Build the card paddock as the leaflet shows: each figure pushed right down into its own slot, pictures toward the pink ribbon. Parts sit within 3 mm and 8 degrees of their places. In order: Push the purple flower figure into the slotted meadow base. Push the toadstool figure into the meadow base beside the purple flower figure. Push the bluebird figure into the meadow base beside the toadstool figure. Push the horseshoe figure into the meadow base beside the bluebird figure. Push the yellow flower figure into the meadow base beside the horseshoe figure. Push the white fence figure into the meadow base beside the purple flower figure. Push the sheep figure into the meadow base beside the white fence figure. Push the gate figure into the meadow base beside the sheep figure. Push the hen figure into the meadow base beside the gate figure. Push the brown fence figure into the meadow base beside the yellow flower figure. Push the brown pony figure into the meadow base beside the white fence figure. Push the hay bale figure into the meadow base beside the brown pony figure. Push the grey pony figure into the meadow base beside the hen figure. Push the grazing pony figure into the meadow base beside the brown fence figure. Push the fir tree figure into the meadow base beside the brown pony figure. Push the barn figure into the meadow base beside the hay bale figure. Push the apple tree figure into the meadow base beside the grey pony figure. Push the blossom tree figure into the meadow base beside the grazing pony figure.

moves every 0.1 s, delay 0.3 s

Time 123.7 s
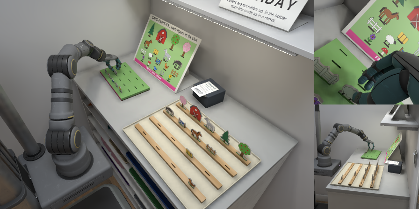C543 R433677518510599509585487550015t513526604i518553605m503553605e409613423

R556493458
R558494456
R558494456499499500500
R557494455499499500500
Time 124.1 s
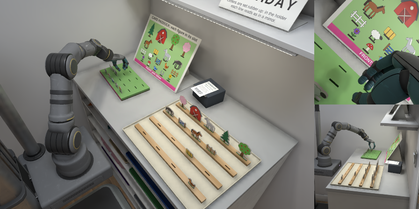C543 R446673509510599508584487552015t513526604i518553605m503553605e412608415

R556493453499498500500
R554493451
R553494450499499501500
R551496448499499501500
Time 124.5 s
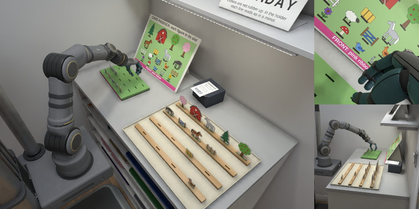C543 R466671494509599507584488553015t513526604i518553605m503553605e417602405

R549498446
R546501443499499500500
R543503442499499500500
R541504441499498500500
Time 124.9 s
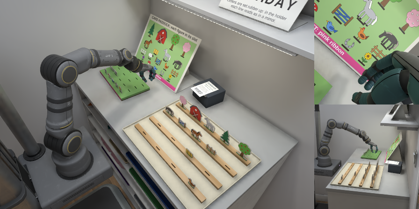C543 R484670478508599507583489555015t513526604i518553605m503553605e419599397

R539505439
R538505438499498501500
R536505437
R535504437
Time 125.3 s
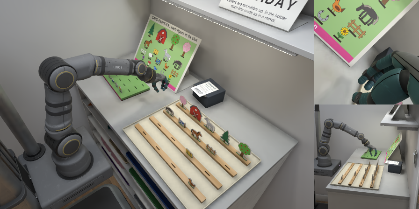C543 R498671459508599506582490556015t513526604i518553605m503553605e421598390

R534504437499498500500
R531505442
R527505450
R520506464500499500500
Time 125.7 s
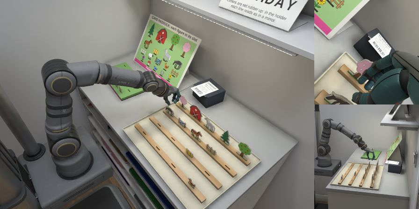C543 R512672435507600506581491557015t513526604i518553605m503553605e424598385

R513508477
R506508488
R502506495
hold
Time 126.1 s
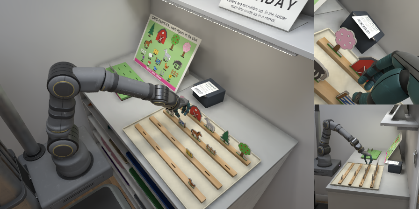C543 R520674422507600506580491559015t513526604i518553605m503553605e427599383

hold
hold
hold
hold
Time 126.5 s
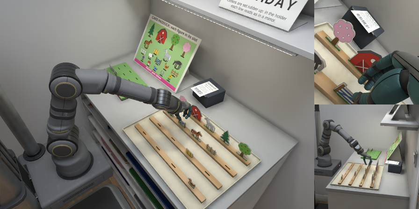C543 R521676420507600506580491559015t513526604i518553605m503553605e429599383

R500500501
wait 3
R501502501
R500509501
R500518502
R500522501
R500520500
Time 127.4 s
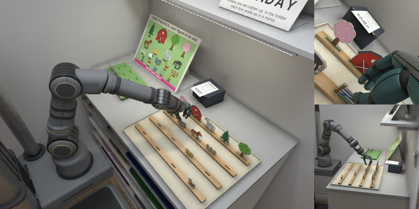C543 R521676420507600505580491559015t513526604i518553605m503553605e429599383

R500513500
hold
hold
hold
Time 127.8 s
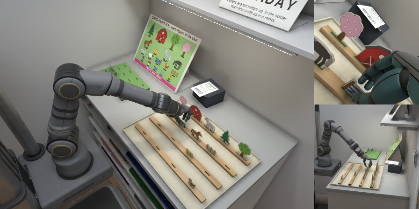C543 R521683420507600505580491559015t513526604i518553605m503553605e432600383

Rt500503500i500498500m500497500
Rt500505500i500496500m500495500
Rt500505500m500495500
Rt500505500i500496500m500495500
Rt500505500i500496500m500495500
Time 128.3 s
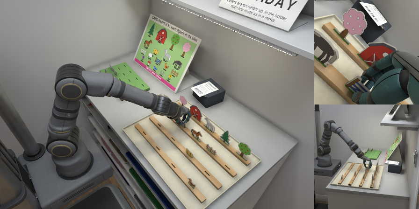C543 R521684420507600505580491559014t513526604i518552605m503553605e432600383

Rt500505500i500496500m500495500
Rt500502500i500495500m500497500
hold
Rt501507497i499498498m501497498
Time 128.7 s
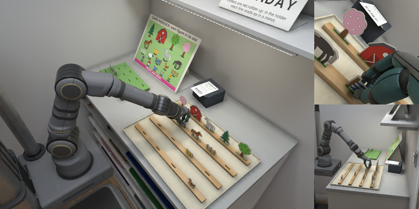C543 R521684420507600505580491559002t513532605i518547605m503546606e432600383

Rt501513495i499495497m501496497
Rt501516493i499493496m501495497
Rt501514495
hold
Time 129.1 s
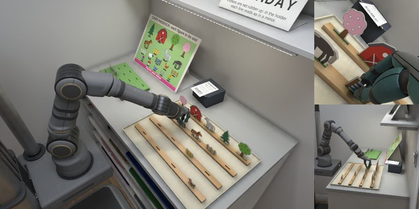C543 R521684420507600506580491559000t513532605i518545606m503545606e432600383

R501497500
R501493500
R501487500
R501483500
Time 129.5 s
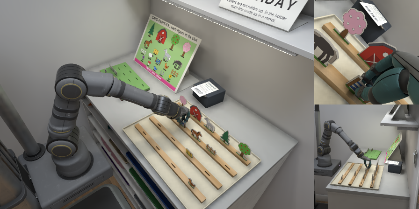C543 R521684420507600505580491559000t513534604i518545605m504545605e432600383

R500483500
R500486500
R500492500
hold
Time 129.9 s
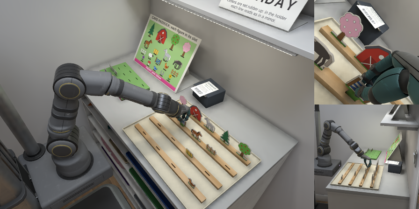C543 R521680420507600505580491559000t513534604i518545605m504545605e431600383

hold
hold
R501490500
R500480502
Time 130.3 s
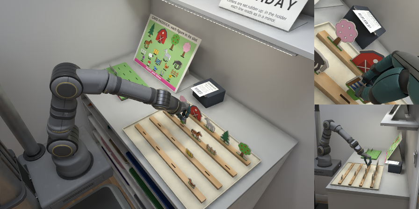C543 R521677420507600505580491559000t513534604i518545605m504545605e429599383

R496470511
R490468524
R485470540499500500500
R480474552
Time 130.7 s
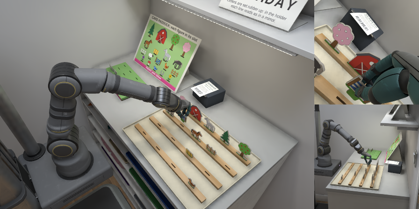C543 R521673421507600506580491559000t513534604i518545605m504545605e428599383

R478479560
R476484563500501500500
R474491564
R472497564
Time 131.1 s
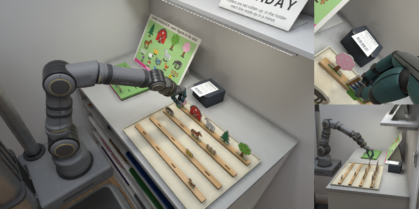C543 R514662436507600504580491559000t513534604i518545605m504545605e423598385

R469503563
R467505561
R463507558
R459507555500501499500
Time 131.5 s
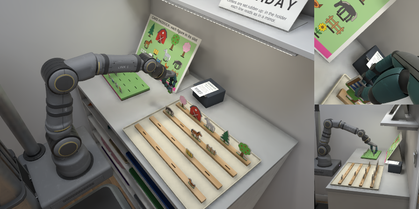C543 R504660458507600504581492558000t513534604i518545605m504545605e423598389

R454508551
R451507548
R447507544
R445507541
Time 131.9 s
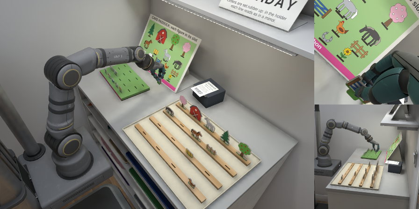C543 R492663475508600504581491558000t513534604i518545605m504545605e423599394

R442508537
R441508534500501500500
R440507532
R440508531
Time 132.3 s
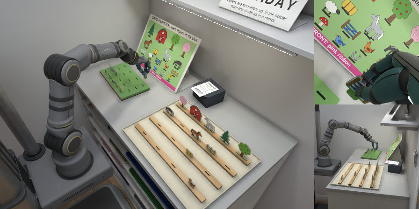C543 R474665489508600504581491558000t513534604i518545605m504545605e420601400

R441509530
R446512527
R460519520
R477525512
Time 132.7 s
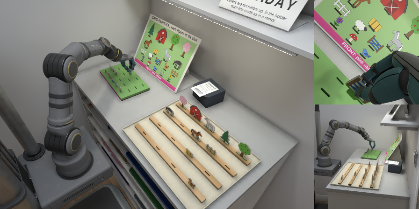C543 R453668500509600504582491557000t513534604i518545605m504545605e416602406

R491524505500501500500t502513495
R498517501
R500509499
R501504499
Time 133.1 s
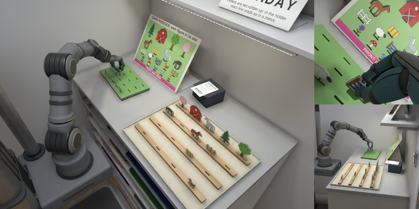C543 R440674506509600504582491557000t513534604i518545605m504545605e413606412

hold
hold
hold
hold
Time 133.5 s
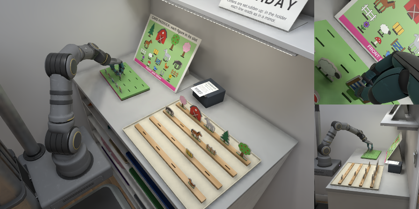C543 R439678507509600503582491556000t513534604i518545605m504545605e412607414

hold
R501499499
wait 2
R501500499
R502503499499499501500
R502505499
R502506499498499502500
R501507499
R501507499
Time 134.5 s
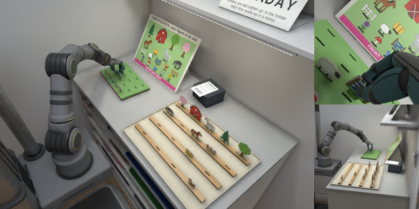C543 R440679506508600503582491557000t513534604i518545605m504545605e413607414

R501507499
R501506499
R501506499
R501506499
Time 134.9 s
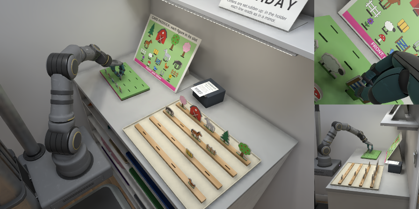C543 R440681506507600501582493557000t513534604i518545605m504545605e413607415

hold
R501502499i499494498
hold
hold
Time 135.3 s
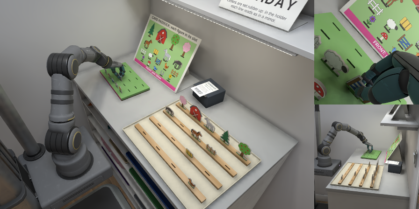C543 R440683506507600502582493557000t513534604i518545605m504545605e413608416

Rt501509497i500495498m500496498
Rt500503499i500498499m500499499
Rt500499500i500501500m500501500
Rt500499500i500501500m500501500
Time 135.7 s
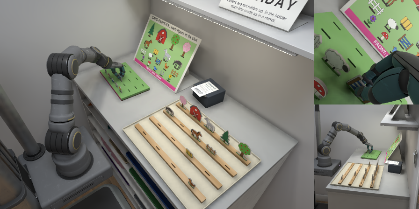C543 R440684506507600502582493557000t513535604i517546605m504545605e413608416

Rt500498500i500502500m500502500
Rt500498500i500503500m500503500
Rt500493500i500506500m500507500
hold
Ri500503500
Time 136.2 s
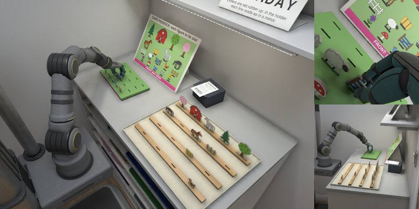C543 R440684506507600502582493557003t513532605i518548605m504547605e413608416

Rt499498500m500501500
R501499500
R501495500
R501490500
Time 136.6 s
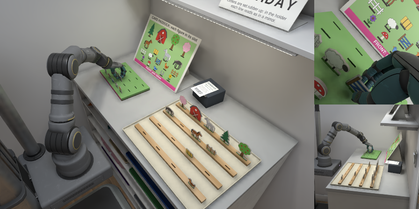C543 R440684506507600502582493557015t513526605i518553605m504553606e413608416

R501483499
R502478498
R508476493
R517479486
R531484475
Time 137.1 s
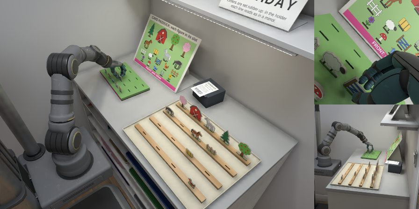C543 R440681506507600502582493557015t513526605i518553605m504553606e413607415

R542489465
R551492458500499500500
R554493456
R555494455
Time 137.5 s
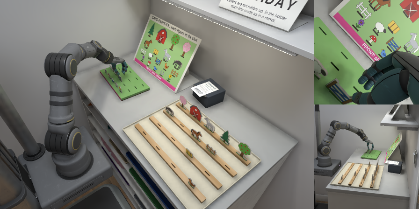C543 R446674501507600502582493557015t513526605i518553605m504553606e415603408

R555494455
R555494454
R554494454501500500500
R553494454
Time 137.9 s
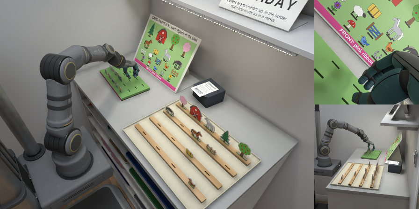C543 R462672489507600502581493558015t513526605i518553605m504553606e417600400

R552494452
R549494450
R547493448
R544494446
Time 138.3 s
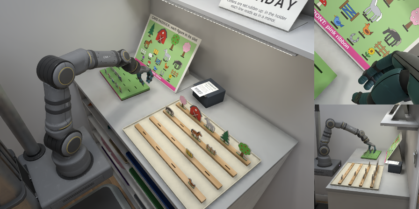C543 R483670472507600503581492558015t513526605i518553605m504553606e419598392

R542494443
R539495441
R536496439
R531499437500499500500
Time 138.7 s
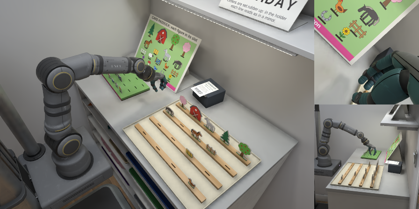C543 R497668457507600503581492558015t513526605i518553605m504553606e419598388

R528501436
R524503434
R521503433
R517504432500500500500
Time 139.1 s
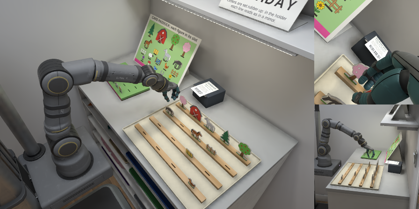C543 R510666437507600503581492558015t513526605i518553605m504553606e421597385

R513504431
R510504431
R507504430500499500500
R506505431
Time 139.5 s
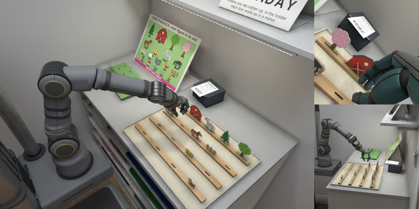C543 R518667415507600504581492558015t513526605i518553605m504553606e422597382

R505506430
R504507430500500500500
R503507430
R503507431501500500500
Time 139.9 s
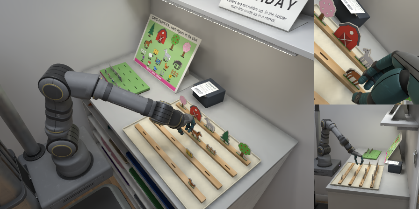C543 R521669392507600504580492559015t513526605i518553605m504553606e425598379

R504507434
R503507441
R503507452
R502507467
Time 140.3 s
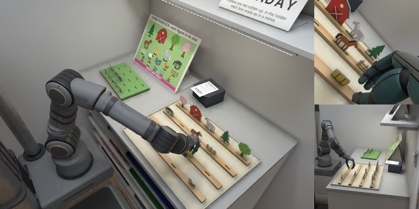C543 R523671365507600505580491559015t513526605i518553605m504553606e434601374

R502507480
R501505491
R500503497
hold
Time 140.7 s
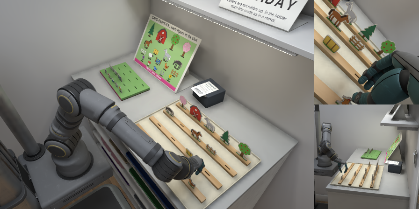C543 R524674350507600506580491559015t513526605i518553605m504553606e440604370

R500500500
hold
hold
hold
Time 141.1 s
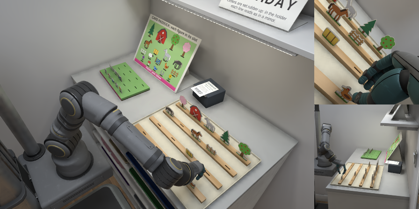C543 R524675348507600505580491559015t513526605i518553605m504553606e441605369

R500500501
R500500502
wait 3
R500501500
R501506501
R501511501
R501518501500499500500
R500521501
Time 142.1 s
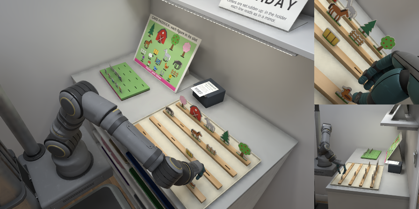C543 R524675348507600505580491559015t513526605i518553605m504553606e441605369

R500520500
R500515501
hold
hold
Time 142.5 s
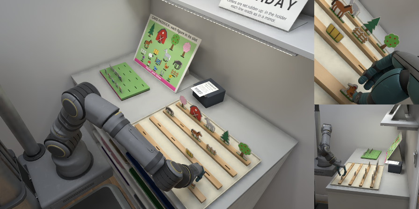C543 R524680348507600505580491560015t513526605i518553605m504553606e442606369

R500501500
hold
hold
Rt500504500i500498500m500497500
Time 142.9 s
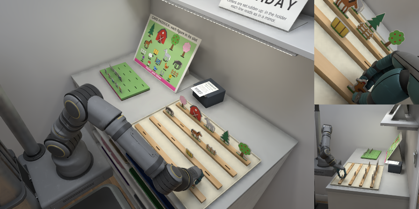C543 R524684348507600505580491560015t513526605i518553605m504553606e444607368

Rt500506500i500496500m500494500
Rt500506500i500496500
Rt500505500i500495500m500494500
Rt500505500i500495500m500494500
Rt500505500i500495500m500495500
Rt500501499i500495500m500499499
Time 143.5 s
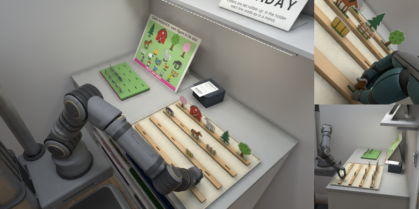C543 R524684348507600505580491560006t513530605i518550605m504548606e444607368

Rt500505498i500498499m500497498
Rt501511496i499495497m500496497
Rt502516494i499493496m500494497
hold
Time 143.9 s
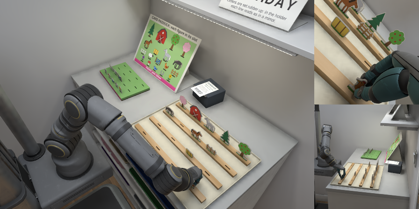C543 R524684348507600505580491560000t513533605i518546606m504545606e444607368

hold
R501499501
R501496501
R501493501
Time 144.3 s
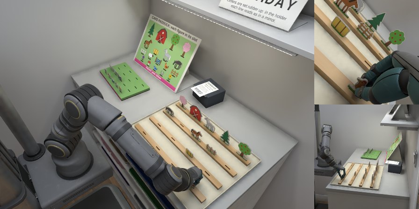C543 R524684348507600505580491560000t513534604i518545605m503545605e444607368

R500487500
R500484500
R500483500
R501485501
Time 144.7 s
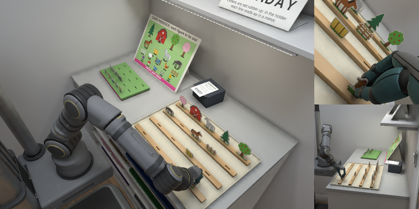C543 R524683348507600505580491560000t513534604i518545605m503545605e443607368

R500491500
hold
R500499500
hold
